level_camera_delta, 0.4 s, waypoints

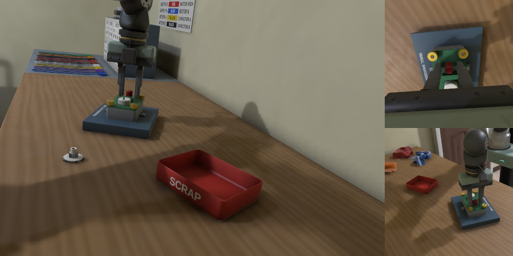R -139 180 761, 0 100 0, 100 0 -1, 30. Camera 256, 5 32 95, 99 -14 0

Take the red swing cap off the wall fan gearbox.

R500500500500500500470
